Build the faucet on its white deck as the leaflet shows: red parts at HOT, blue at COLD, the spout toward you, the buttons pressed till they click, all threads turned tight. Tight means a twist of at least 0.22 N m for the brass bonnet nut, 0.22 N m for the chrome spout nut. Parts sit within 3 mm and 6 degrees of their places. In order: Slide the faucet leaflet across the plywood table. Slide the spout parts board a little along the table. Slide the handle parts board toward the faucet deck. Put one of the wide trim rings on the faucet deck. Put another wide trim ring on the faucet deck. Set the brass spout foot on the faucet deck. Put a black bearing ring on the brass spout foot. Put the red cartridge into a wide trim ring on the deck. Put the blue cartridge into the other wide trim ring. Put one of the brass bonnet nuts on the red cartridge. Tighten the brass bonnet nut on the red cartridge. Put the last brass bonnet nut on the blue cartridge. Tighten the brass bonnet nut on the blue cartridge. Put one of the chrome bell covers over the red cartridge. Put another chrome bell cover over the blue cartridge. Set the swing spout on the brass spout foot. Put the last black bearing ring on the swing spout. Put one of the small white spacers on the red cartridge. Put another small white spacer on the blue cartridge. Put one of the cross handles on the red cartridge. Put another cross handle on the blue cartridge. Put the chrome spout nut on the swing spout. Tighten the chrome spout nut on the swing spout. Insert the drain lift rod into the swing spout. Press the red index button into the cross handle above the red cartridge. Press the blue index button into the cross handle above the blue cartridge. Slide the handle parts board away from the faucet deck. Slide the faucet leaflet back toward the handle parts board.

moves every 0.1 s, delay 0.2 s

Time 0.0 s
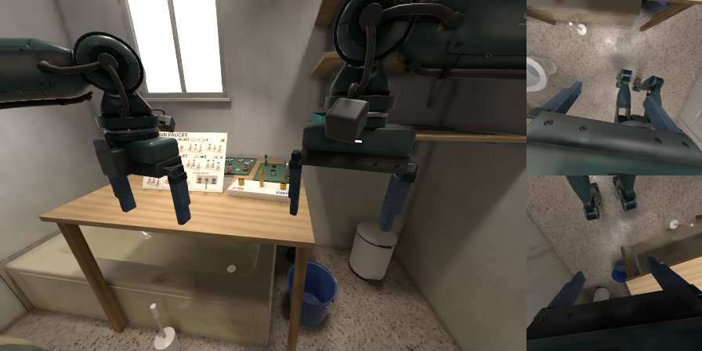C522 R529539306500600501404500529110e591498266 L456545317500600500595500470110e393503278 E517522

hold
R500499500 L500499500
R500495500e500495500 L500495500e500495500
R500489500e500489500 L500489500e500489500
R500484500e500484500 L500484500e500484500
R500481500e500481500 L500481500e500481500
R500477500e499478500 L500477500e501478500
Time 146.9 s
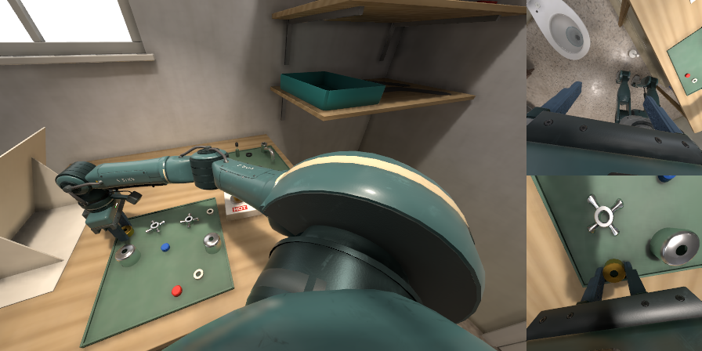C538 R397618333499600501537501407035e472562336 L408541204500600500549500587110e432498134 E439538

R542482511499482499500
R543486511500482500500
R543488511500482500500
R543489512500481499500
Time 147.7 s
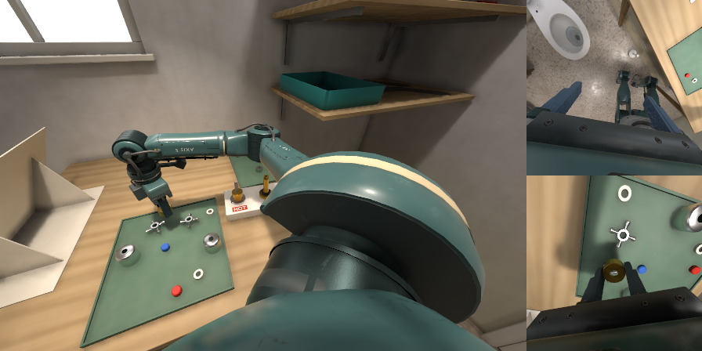C538 R431603342499600500577501436035e502556356 L408541204500600500549500587110e431498134 E439538

R542488511500482499500
R543488512500482500500
R543489512500482500500
R542488511500482499500
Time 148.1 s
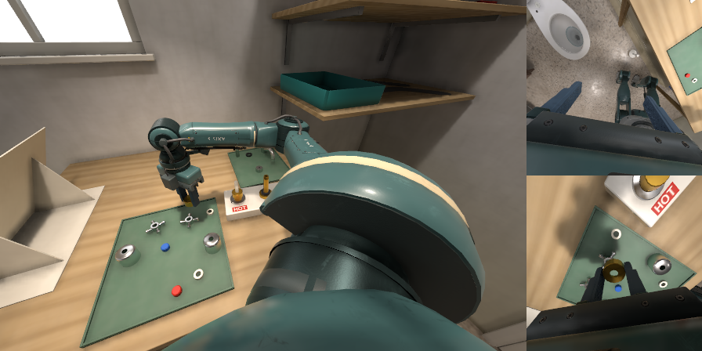C538 R449598347499600501591501459035e521553360 L408541204500600500549500587110e431498134 E439538

R542488511500481499500
R542488511500481499500
R543489512499482500500
R542489512499482500500
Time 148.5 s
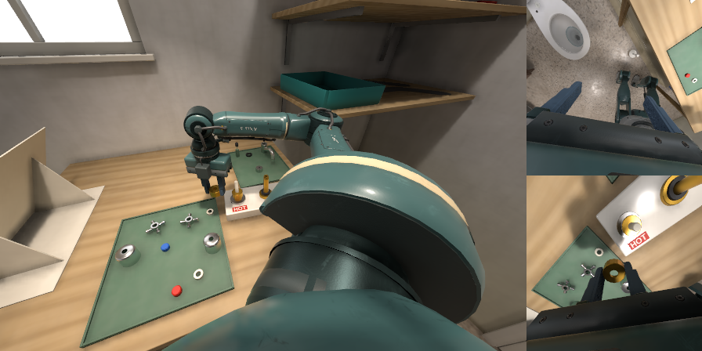C538 R468593352499600501599501487035e540548360 L408541204500600500549500587110e431498134 E439538

R542489511500482500500
R542489511500482499500
R542490511500482499500
R542490512500481500500
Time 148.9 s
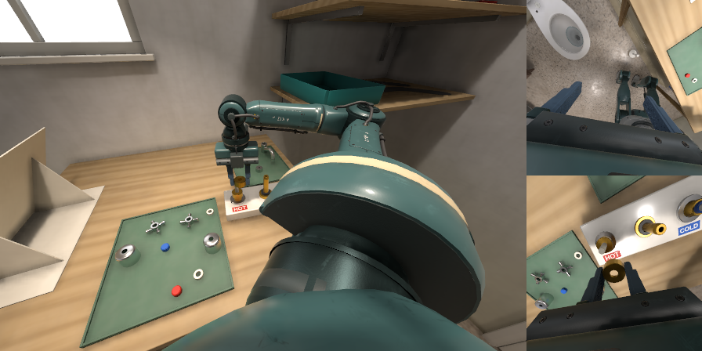C538 R487589356499600501599501514035e560543353 L408541204500600500549500587110e431498134 E439538

R543490511500481500500e535492473
R542490511500482499500
R536491510500484499500
R529493508500487500500
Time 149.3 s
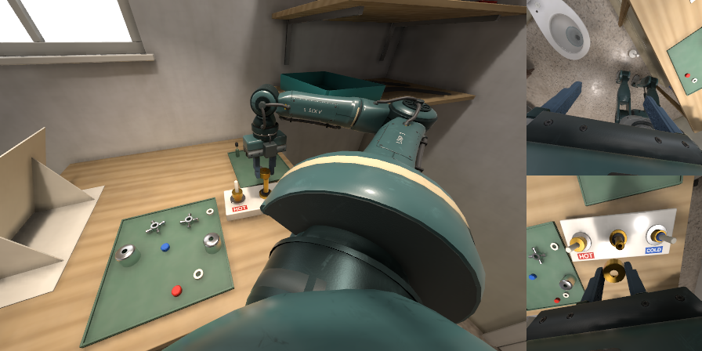C538 R505584361499600500591501540035e576538343 L408541204500600500549500587110e431498134 E439538

R517496504500492500500
hold
hold
hold
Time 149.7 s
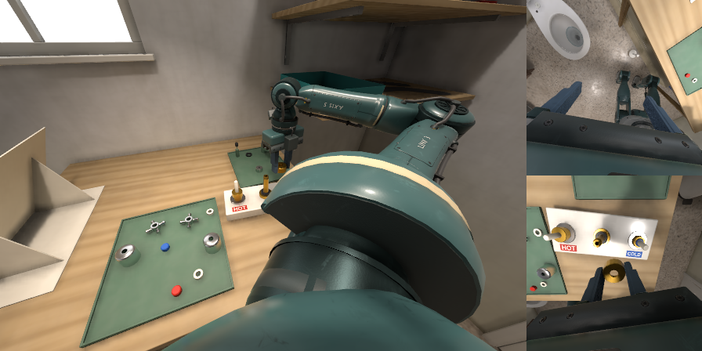C538 R516582364499600500584501555035e584536334 L408541204500600500549500587110e431498134 E439538

hold
B496496504
B489488510
B481480516
